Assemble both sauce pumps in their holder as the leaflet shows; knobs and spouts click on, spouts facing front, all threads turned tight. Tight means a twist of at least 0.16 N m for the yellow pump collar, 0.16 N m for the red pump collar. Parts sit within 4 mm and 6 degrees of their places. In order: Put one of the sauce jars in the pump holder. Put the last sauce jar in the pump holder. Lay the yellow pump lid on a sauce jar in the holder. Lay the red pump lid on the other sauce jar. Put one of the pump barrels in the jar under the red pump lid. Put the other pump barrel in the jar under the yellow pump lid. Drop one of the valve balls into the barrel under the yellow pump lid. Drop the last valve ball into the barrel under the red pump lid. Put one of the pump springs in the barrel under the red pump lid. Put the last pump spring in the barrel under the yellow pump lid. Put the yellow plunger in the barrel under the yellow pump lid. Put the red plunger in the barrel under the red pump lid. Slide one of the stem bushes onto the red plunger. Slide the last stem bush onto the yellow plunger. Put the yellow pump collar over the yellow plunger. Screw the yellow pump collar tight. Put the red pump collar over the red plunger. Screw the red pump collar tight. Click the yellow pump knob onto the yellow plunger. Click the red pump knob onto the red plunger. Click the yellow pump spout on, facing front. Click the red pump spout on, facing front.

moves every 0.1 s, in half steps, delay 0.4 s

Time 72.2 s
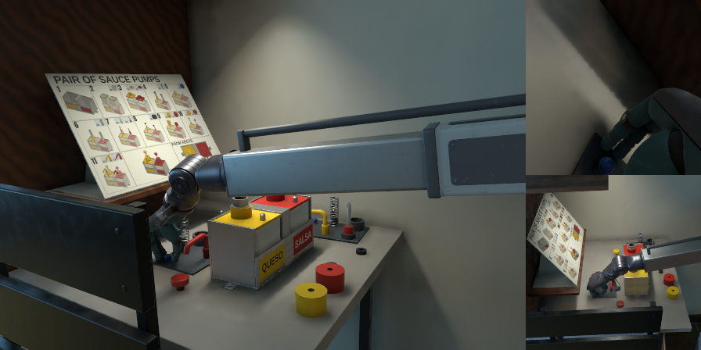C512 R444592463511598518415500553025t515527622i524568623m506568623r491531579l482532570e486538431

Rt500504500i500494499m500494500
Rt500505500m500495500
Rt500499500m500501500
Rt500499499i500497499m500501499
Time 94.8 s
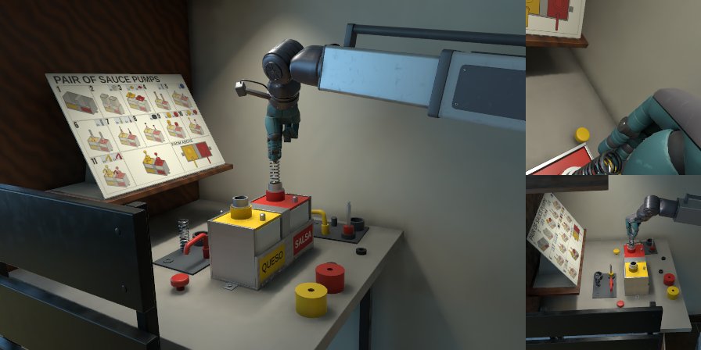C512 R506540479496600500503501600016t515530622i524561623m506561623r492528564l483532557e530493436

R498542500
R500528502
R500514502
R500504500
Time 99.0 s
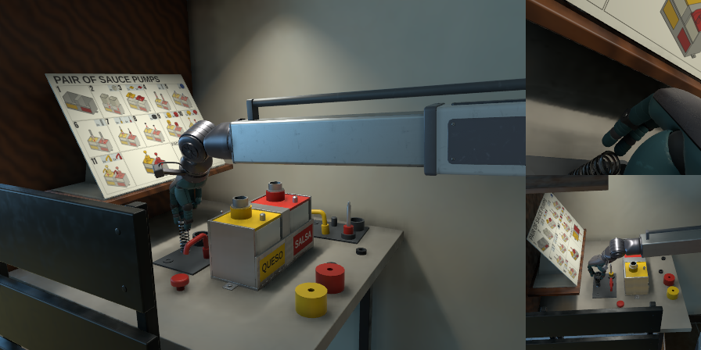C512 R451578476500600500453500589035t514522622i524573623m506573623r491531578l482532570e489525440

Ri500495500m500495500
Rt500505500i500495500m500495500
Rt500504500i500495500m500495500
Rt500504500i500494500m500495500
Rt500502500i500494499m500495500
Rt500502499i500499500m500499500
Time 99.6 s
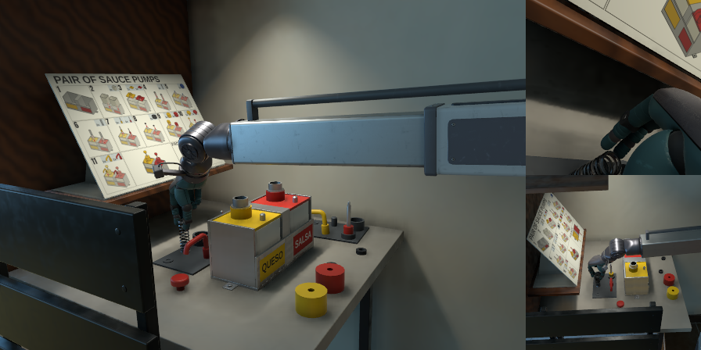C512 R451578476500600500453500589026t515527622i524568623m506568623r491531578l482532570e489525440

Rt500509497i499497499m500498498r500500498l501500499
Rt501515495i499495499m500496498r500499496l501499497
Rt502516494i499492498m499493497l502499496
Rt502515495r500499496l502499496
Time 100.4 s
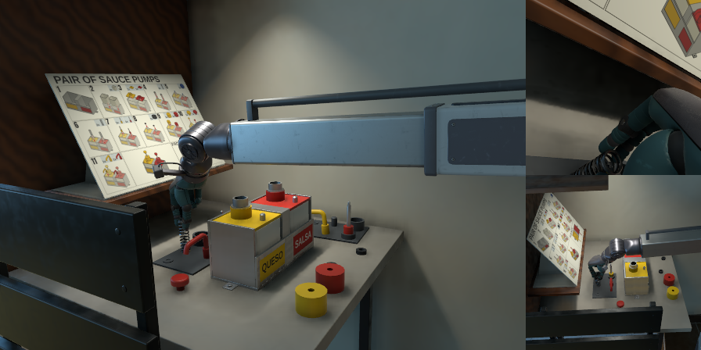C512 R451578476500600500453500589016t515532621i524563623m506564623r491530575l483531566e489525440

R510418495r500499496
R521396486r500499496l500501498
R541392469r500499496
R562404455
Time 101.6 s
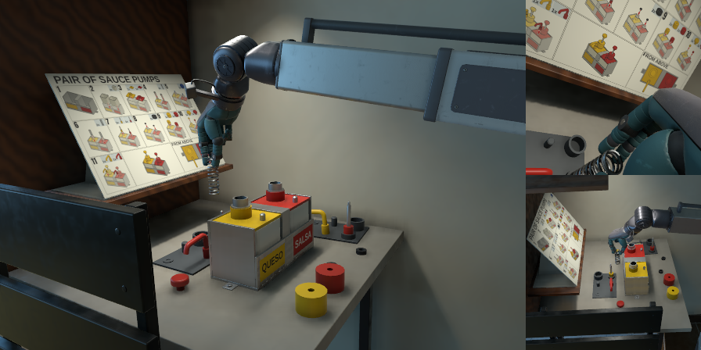C512 R477536457499600500453499588016t515532622i524562623m506563623r492528565l483531556e518489419

hold
hold
R500502502
R500504502
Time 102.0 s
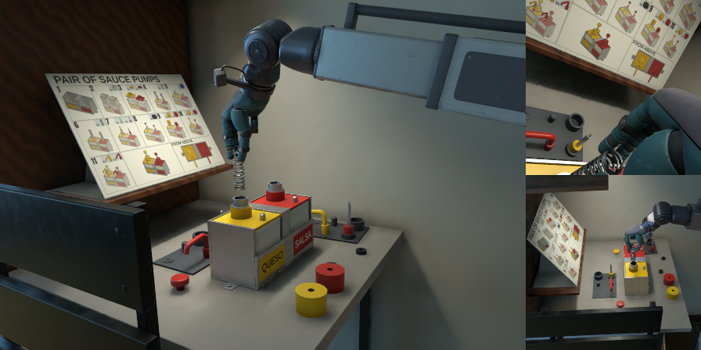C512 R487534449500600500453500588016t515532622i524562623m506563623r492528565l483531556e525488414

R498506500502500500500
R498508498
R500510498502500502500
R500510500502500502500
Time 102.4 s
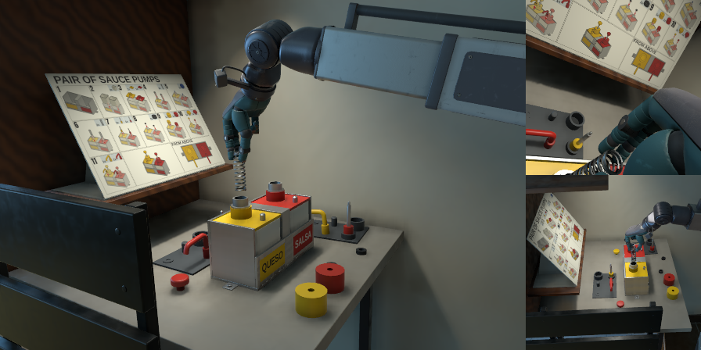C512 R487534449500600500453500588016t515532622i524562623m506563623r492528565l483531556e524488414

R500510500502500502500
R498512500
R500512500
R500510500
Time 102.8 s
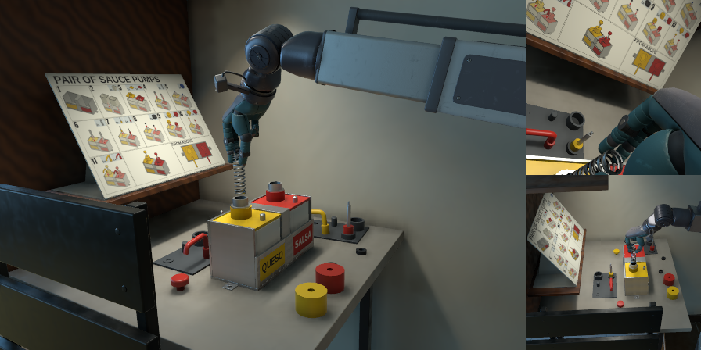C512 R487536449500600502453498588016t515532622i524562623m506563623r492528565l483531556e525490413

R500508502
R498506502
R498504502
hold
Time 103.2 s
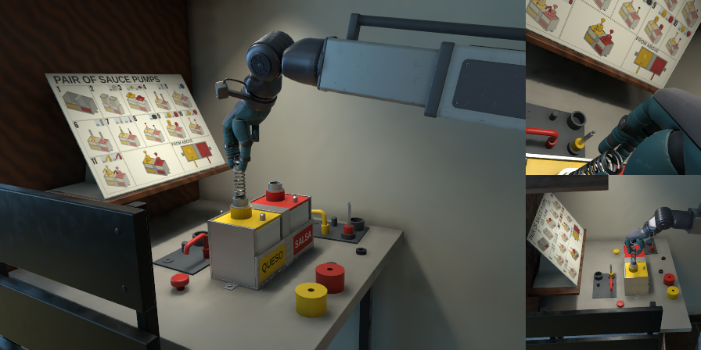C512 R487538449499600503453497588016t515532622i524562623m506563623r492528565l483531556e525492412

hold
R500516500
R500532500
R500544502
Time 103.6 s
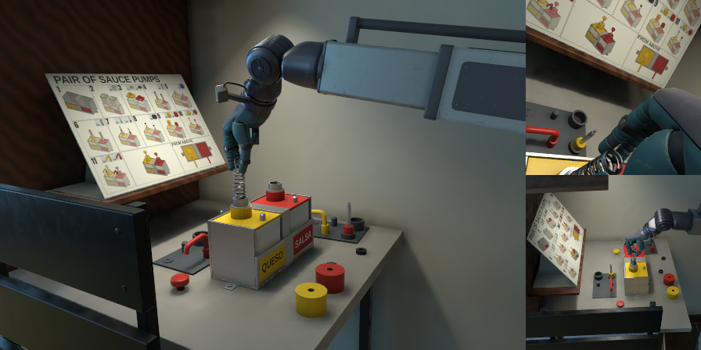C512 R487539449499600503453497588016t515532622i524562623m506563623r492528565l483531556e525494412

R500550502
R498542502
R498528502
R500514502
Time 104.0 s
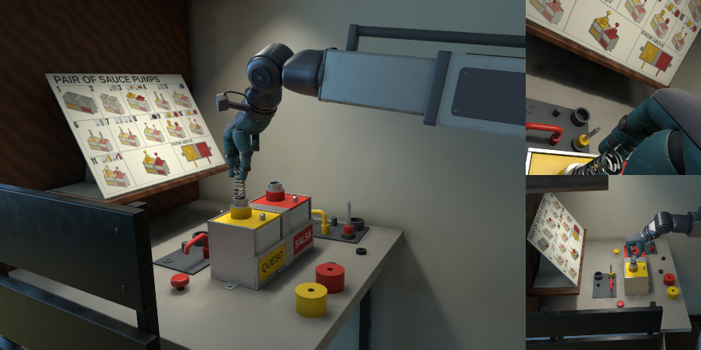C512 R487545449499600503453497588016t515532622i524562623m506563623r492528565l483531556e525499412

hold
hold
R498500500500498498500t501510497i498493499m500494498
Rt500503499i499498499m500498499r500500499
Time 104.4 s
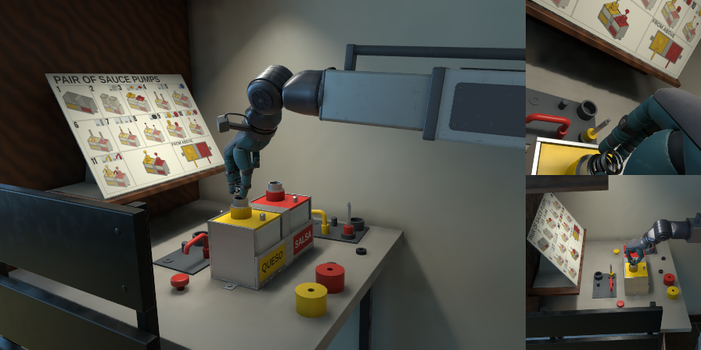C512 R487552449499600503453497588016t515532622i524562623m506563623r492528565l483531556e525504412

R500500502500498500500t500499500i501500500m500501500r500500501
Ri501501500r499500500
R500500502500498500500m500501500r500500499
R498496502t500500499i500502500m500501500r500500499
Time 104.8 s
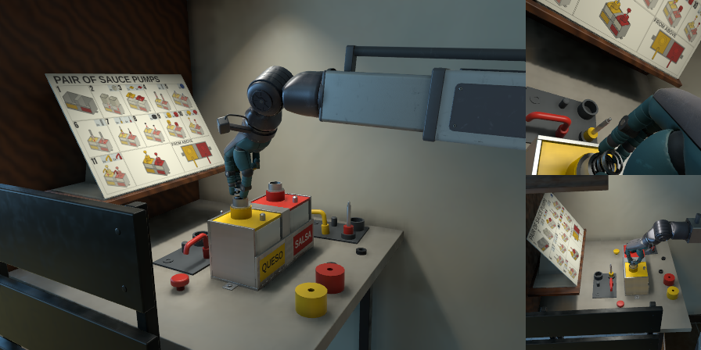C512 R487552449500600503453498588017t515531622i524563623m506564623r492528565l483531556e525504412

R500484502498502500500t500497500i499503500m500503500
R501470506498504500500t500494500i499506500m500505500r500500503l500499504
R505458524r500501506l500500504
R505456548t500497500r500501506l500500509
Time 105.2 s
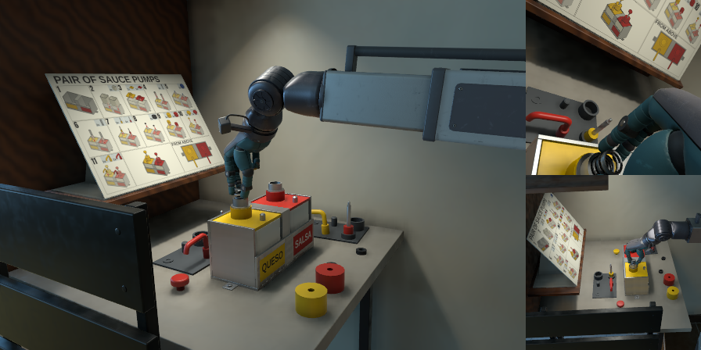C512 R487552449499600503451497587020t515530622i525564623m506565623r492528565l483531557e526504413

R488488576498500498500l500500505
R466522594r499502505l499501508
R452540598498500500500r499502505
R447548590498500500500r500501503l500501505
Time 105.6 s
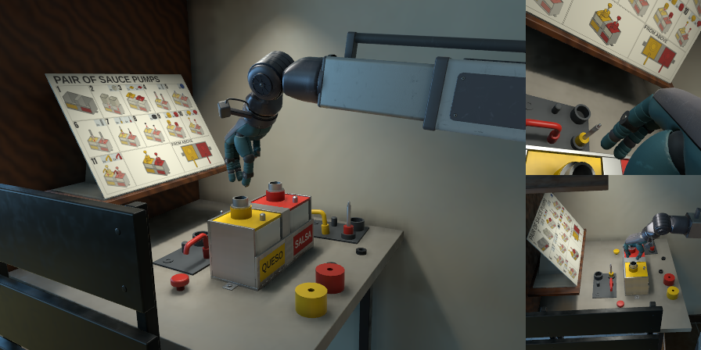C512 R487545452499600502453498588030t515524622i524570623m506570623r492529570l483531560e525499415

R457562567r500501502
R470576541l500501502
R484566520
R495544507
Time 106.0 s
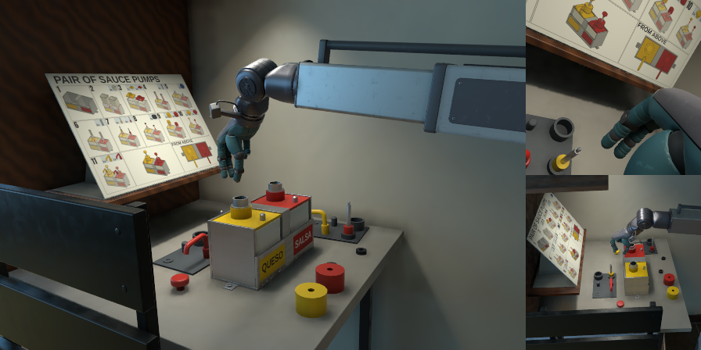C512 R479551474500600500453501588031t515524622i524570623m506570623r491531577l482532569e515502436

R502522500
hold
hold
R498500500
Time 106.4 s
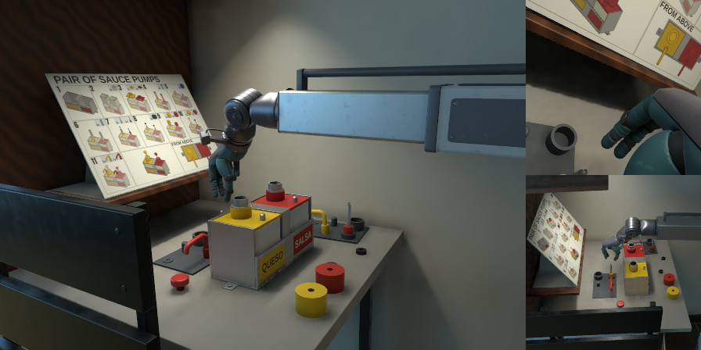C512 R475564480500600500453501588031t515524622i524570623m506570623r491532578l482532570e511513442

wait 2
R500510500t500503500i500498500m501498500
R500524500t501504499i500496499m500498499r500499499
R500538500t500500501i500499500m500499500r500500499
R500548502t500501500i500499500m500499500
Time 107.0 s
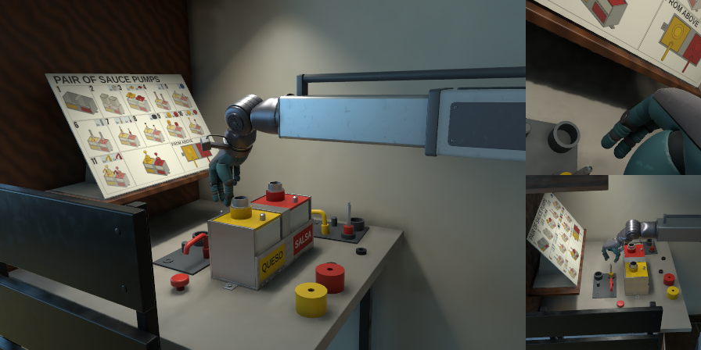C512 R475565480500600500453500588031t515524622i524570623m506570623r491532578l482532570e511514442

R500540502t500506499i500497500m500497500r500499498l501500499
R500530500t500501500i500499500m501500500r500500499l500500501
R500514500i500501500m500501500r500499500
Rr500500501l500500501
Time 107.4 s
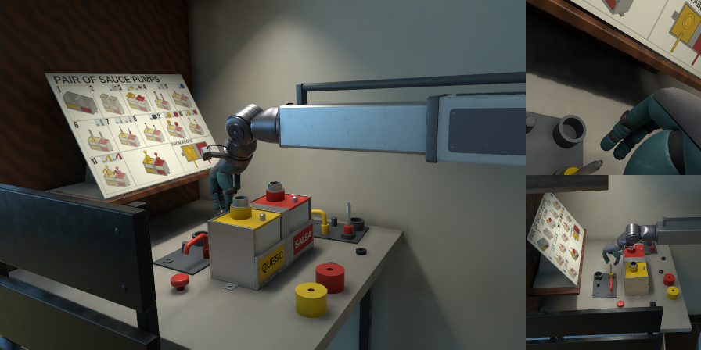C512 R475573480500600500453500588027t515526622i524568623m506569623r491532578l482532570e511521442

hold
Ri500501500r500500499
Rt500502500i500499500m500499500r500500499
Rt500505500i500495500m500496500
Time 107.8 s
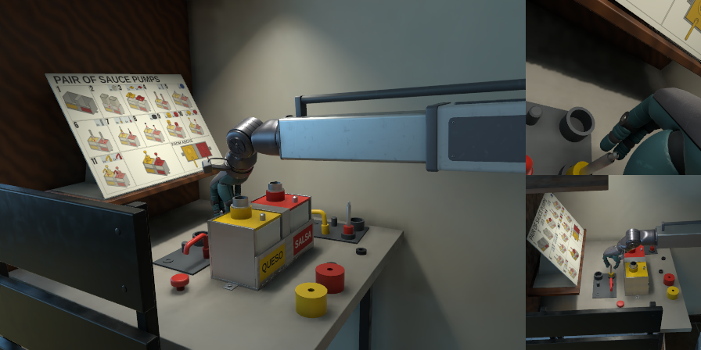C512 R475576480500600500453500588026t515527622i524568623m506569623r491531578l481532570e511524442

hold
Rt500504500i500495499m500496500
Rt500504500i500495499m500496500
Rt500504500m500496500
Rt500504500i500499500m500496500
Rt500504500i500499500m500496500
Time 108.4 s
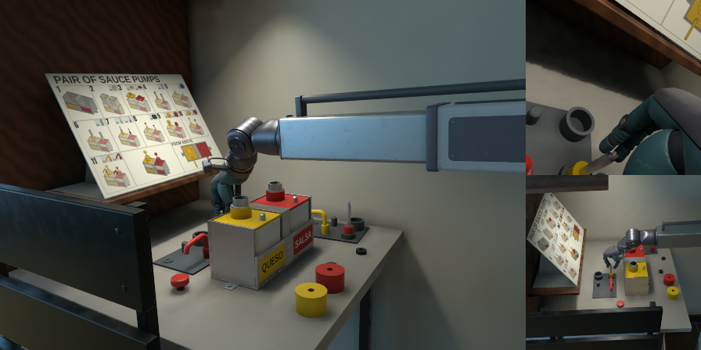C512 R475576480500600500453500588017t515532622i524563623m506565623r491531578l481532570e511524442

Rt500503500m500496500
Rt500504500m500496500
Rt500504500i500499500m500496500
Rt500499500m500495500
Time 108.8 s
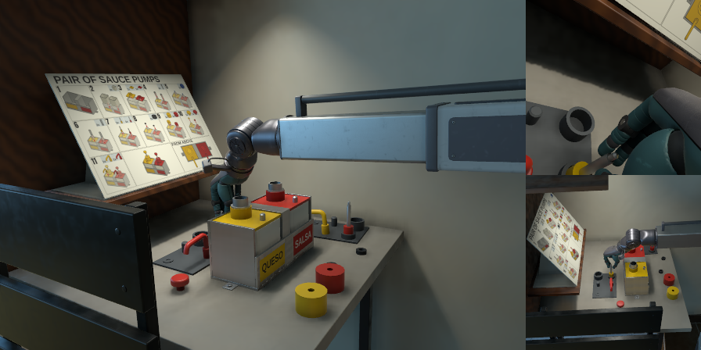C512 R475576480500600500453500588009t515536622i524560622m506560623r491531578l481532570e511524442

Ri500503501m500495500
Rt501505498i499500500m500499499r500500499
Rt501512496i499496499m500498498r500499496l501500497
Rt502515494i499493498m500496497l502499496
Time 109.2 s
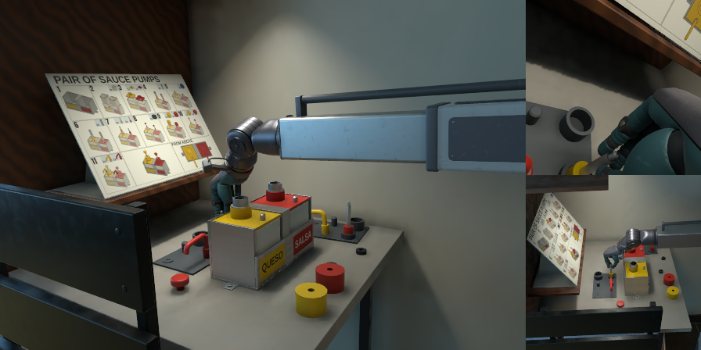C512 R475576479500600500453500588003t515539622i524560622m506555623r491531578l481532570e511524442

R498498500t501512495i499492498r500499496
R498486500t502510496r500499496l502500496
R500472502r500499496l502500496
R500456502r500499496l501499496
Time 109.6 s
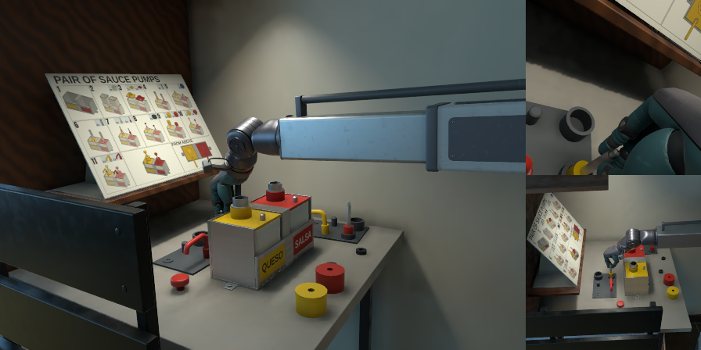C512 R475576480500600500453500588000t515542621i524561623m506552621r491531576l482532568e511524442

R500440500r500499496l501499496
R502416498r500499496l500499496
R503394494r500499496
R510388479r500499496l500500498
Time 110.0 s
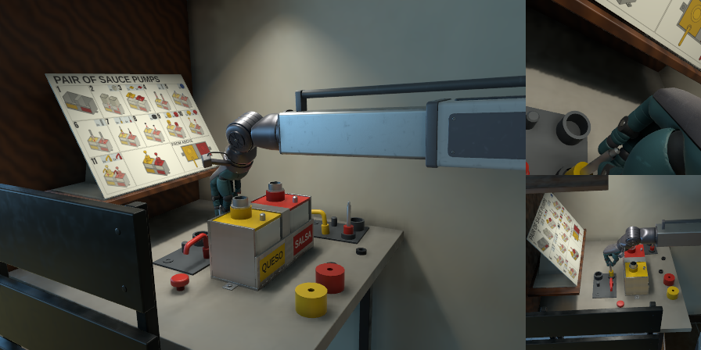C512 R475572480500600500453500588000t515543621i524561623m507551621r492530572l484531563e511522442

R518392458r500500496
R529412433
R539436415r500500497l501501499
R544456405
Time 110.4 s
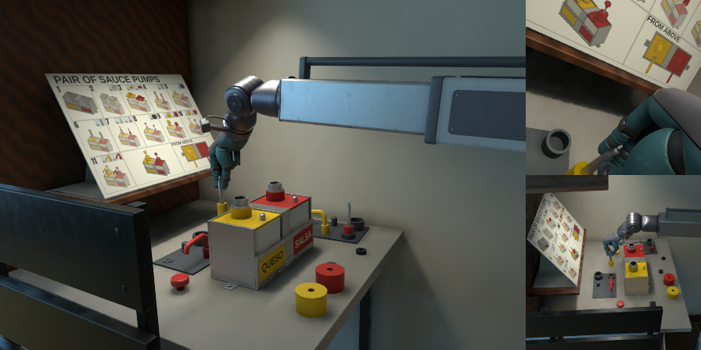C512 R476550477500600500453500588000t515543621i524561623m507551621r492528568l483530558e512501440

R543472409
R529490435
R516502464
R506506485
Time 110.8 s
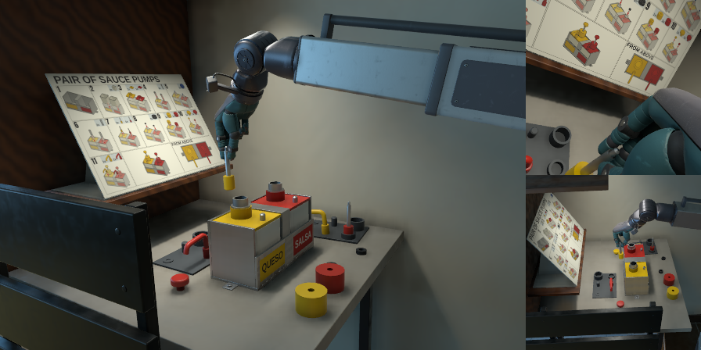C512 R484534460500600500453500588000t515543621i524561623m507551621r492528565l483531556e521488423

hold
hold
hold
hold
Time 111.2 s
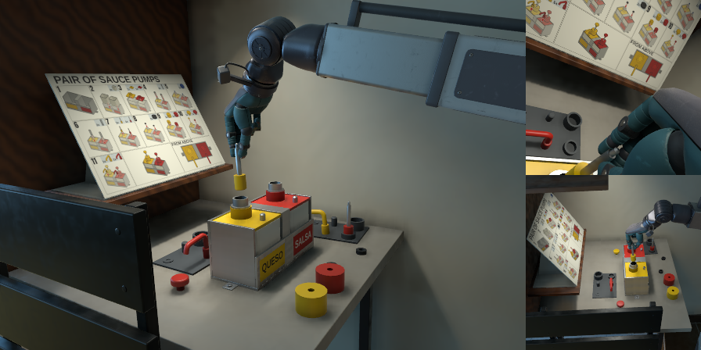C512 R488533450500600500453500588000t515543621i524561623m507551621r492528565l484531556e526487414

R500504500
R500506500502500502500
R500508500505500506500
R502510498505500506500
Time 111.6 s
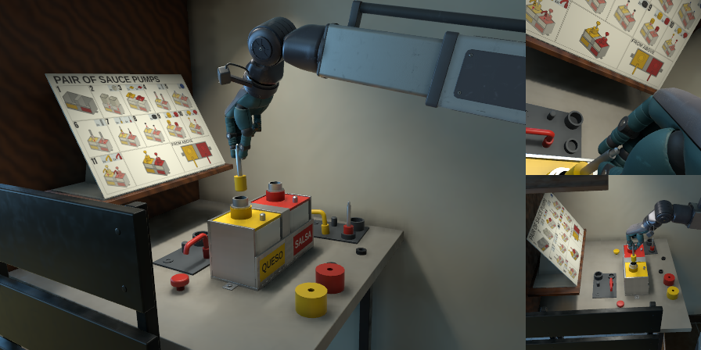C512 R488533450500600500453500588000t515543621i524561623m507551621r492528565l484531556e526487414

R502510498504500504500
R500510500502500504500
R500510500
R500510500
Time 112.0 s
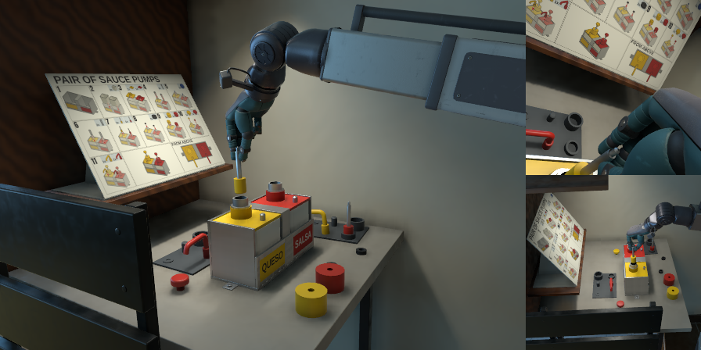C512 R488534449498600502453497588000t515543621i524561623m507551621r492528565l484531556e527489413

R500510500
R500508502
R500506502
R500504502
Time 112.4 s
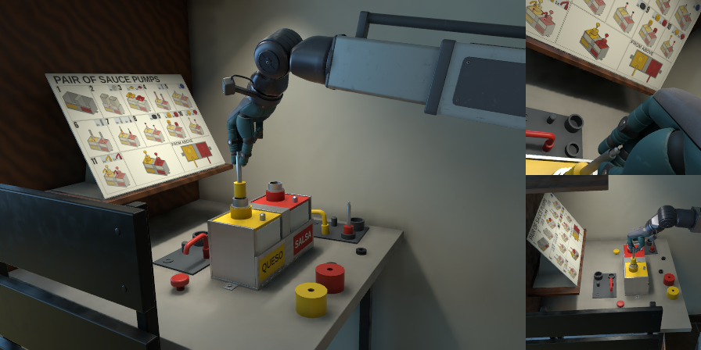C512 R488536449496600504453495588000t515543621i524561623m507551621r492528565l484531556e528492412

hold
Rt503509497i498491498r500501498l500500501
hold
hold
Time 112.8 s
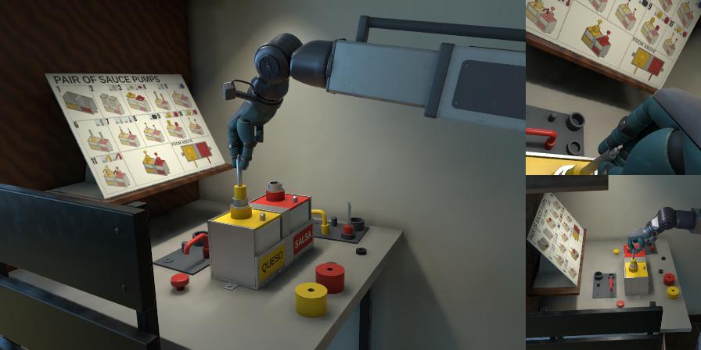C512 R488538449496600504453495588000t515543621i524561623m507551621r492528565l484531556e528493412

R498520502t503511496
R498536500
R500538500
R500532502
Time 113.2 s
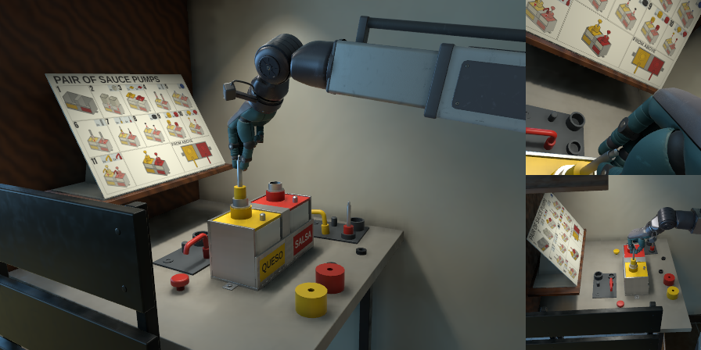C512 R488538449496600504453495588000t515542621i523560622m506551621r492529564l483531556e529494412

R500518502
hold
hold
hold
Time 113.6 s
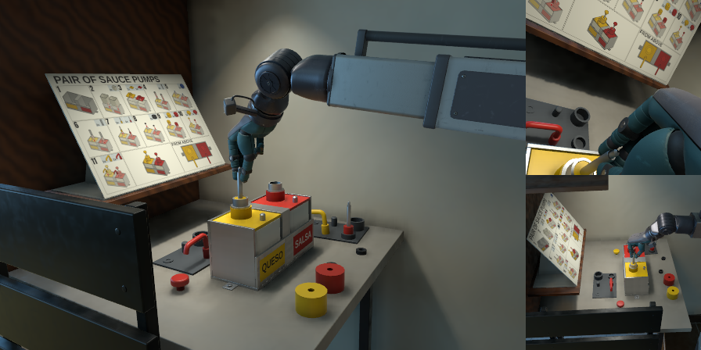C512 R488545449496600504453495588000t515542622i523560622m506551621r492529564l483531556e529498412

Rt501506498i500496499m500499499r500500499
R498500502502502500500t500501500i500501500m500501500r500500501l500500499
Rt500499500r499500500l500500499
R500500500500502500500r500500499l500500501
Rt500499500i499500500m500501500r500500499l500500501
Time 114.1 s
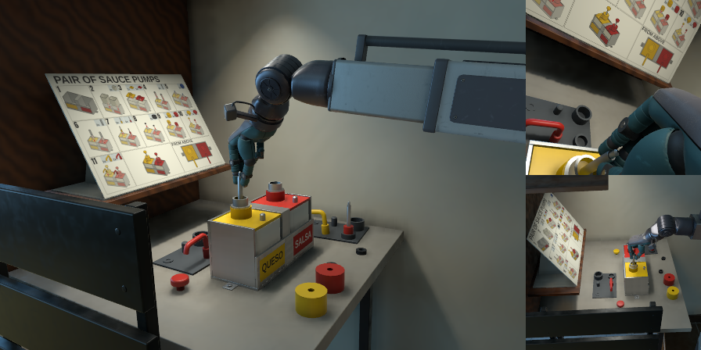C512 R489547449496600504453495588000t515542622i523560622m506551621r492529564l483531556e529500412

R500498502t500499500i500501500
R498484502t500494500i500505500m500505500r500500501
R498466502500498500500t500489500i500509500m500511501r500501505l500499505
R500440502t500490500i500508500m500512501r500501506l500501510
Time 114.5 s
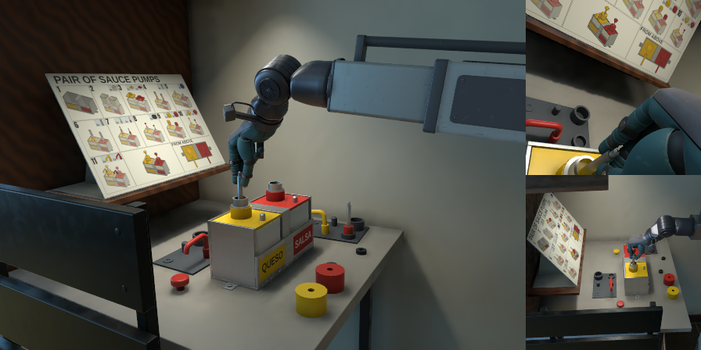C512 R489546449496600505454494589001t515540622i523562623m507552621r492529565l483531556e528501411

R504418504500498500500i500504500m500509501l500500507
R520408516t500497500i501500500m500505501r499500503l500500506
R542416532i500498500r499501503l500501506
R568462549498500498500i500497500r499501503
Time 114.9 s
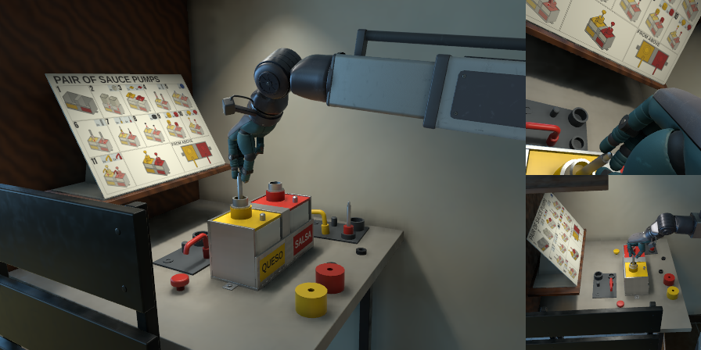C512 R488541449496600505454494588016t515533622i523568623m507560622r492529568l483530559e528494411

R587514561i500497500r500501503l500502504
R591548563498500496500r500501503
R587562561l500501502
R585566561498500498500
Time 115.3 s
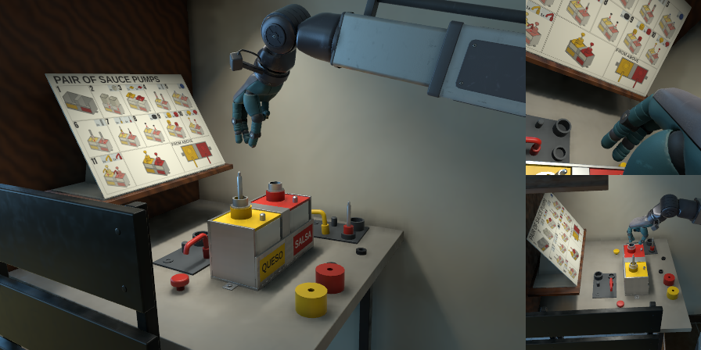C512 R495523453496600504453494588024t515528622i524570623m507567623r492530574l482531567e536481417

R585564559498500498500
R585566559l501500501
R585566559500502496500
R585564559
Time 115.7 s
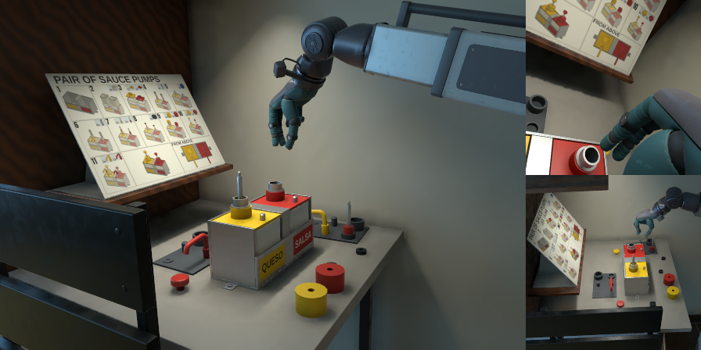C512 R513532465497600503453496588023t515528622i524567623m507567623r491531577l482532570e549488425

R585564557500500496500
R580562554
R572558551498500498500
R546548533
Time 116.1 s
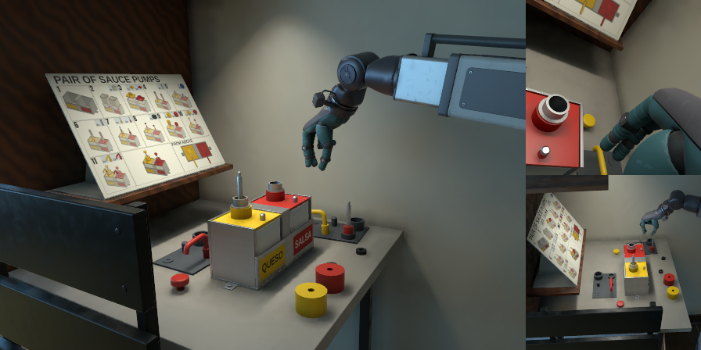C512 R534548479498600501453498588023t515528622i524567623m507567623r491532578l482532571e569503438

R520536516
R505520506
hold
hold
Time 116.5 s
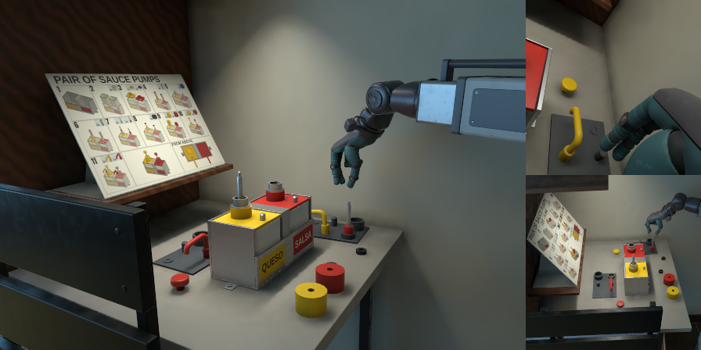C512 R551561490499600499453500588023t515528622i524567623m507567623r491532578l482532571e581512446

hold
hold
hold
hold
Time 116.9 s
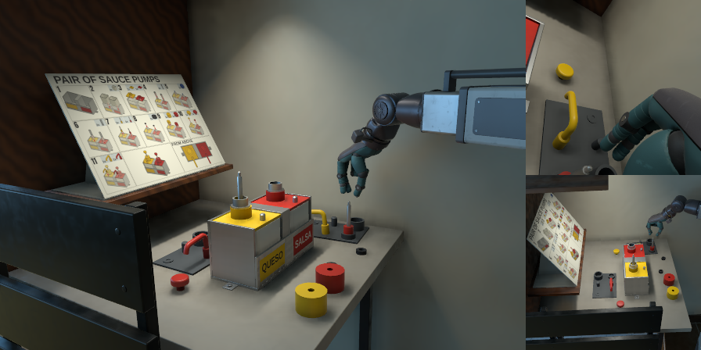C512 R553565491500600500453500588023t515528622i524567623m507567623r491532578l482532571e582514447

R498500498
hold
R498500500
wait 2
R498510502
R496522502
R496538500
R498548500
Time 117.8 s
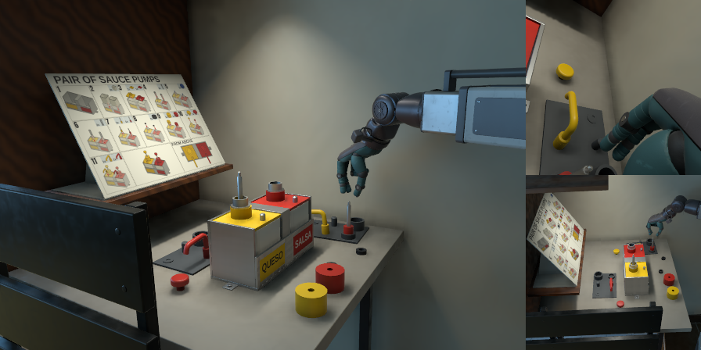C512 R553565491500600500453500588023t515528622i524567623m507567623r491532578l482532571e581514447

R498542502
R498530502
hold
R498504500
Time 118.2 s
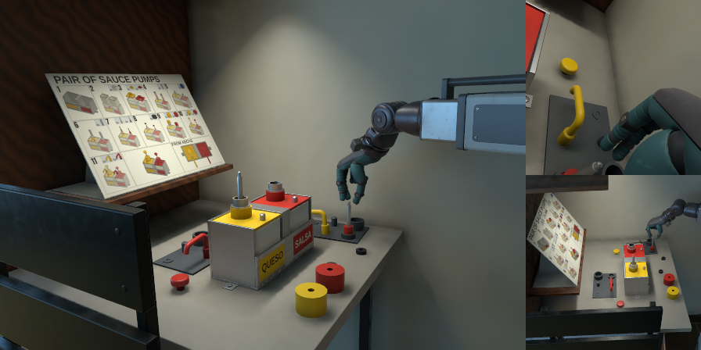C512 R552572491500600500453500588023t515528622i524567623m507567623r491532578l482532571e581520447

hold
hold
Rt500502500i500497500m500498500
Rt500505500i500494499m500495500
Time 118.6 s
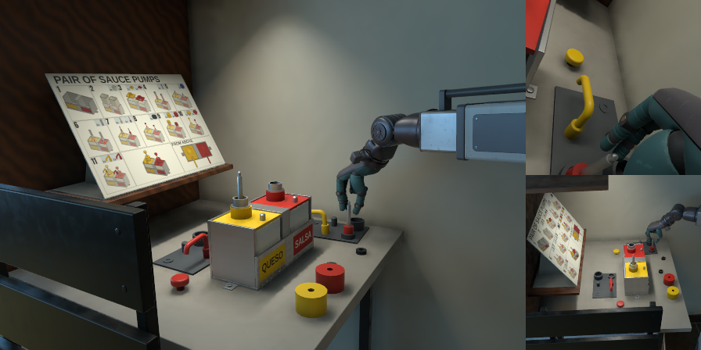C512 R552576491500600500453500588023t515528622i524567623m507567623r491532578l482532571e581524447

Ri500494499
Rt500504500i500495499m500495500
Rt500504500i500498500m500495500
Rt500504500m500495500
Rt500504500i500499500m500495500
Rt500504500i500497499m500495500
